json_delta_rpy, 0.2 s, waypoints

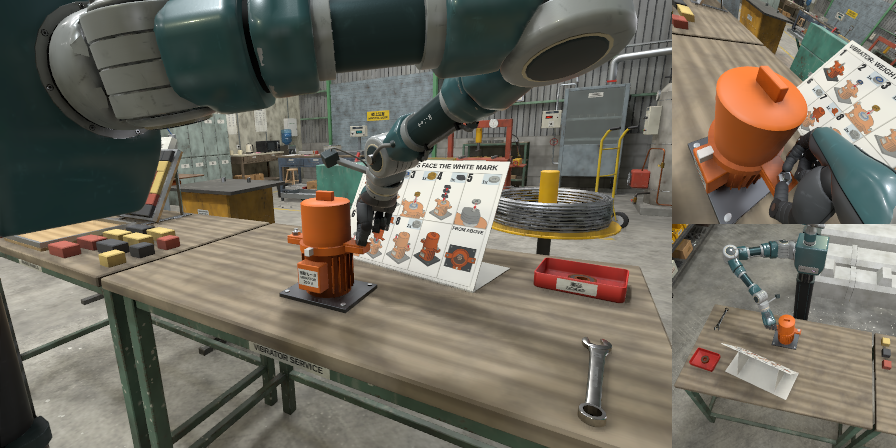R 481 -133 970, -10 18 -98, 86 51 0, 5, tips 18 31 106, 18 59 108, 7 44 71, -10 40 63, -21 39 57. Base. Camera -159 -489 1190, 82 53 -23, 53 -85 -4

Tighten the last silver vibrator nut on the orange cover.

{"arm": {"position": {"x": -0.4, "y": -0.9, "z": -0.5}, "rotation": {"roll": 0.1, "pitch": 0.1, "yaw": -4.0}, "grip": 0.00, "thumb": {"thumb_x": 1.9, "thumb_y": 16.3, "thumb_z": -8.8}, "index": {"index_x": 4.0, "index_y": -18.0, "index_z": -11.0}, "middle": {"middle_x": 0.0, "middle_y": 0.0, "middle_z": -3.0}, "ring": {"ring_x": 0.0, "ring_y": 0.0, "ring_z": -3.0}, "little": {"little_x": 1.1, "little_y": 0.0, "little_z": -1.8}}}
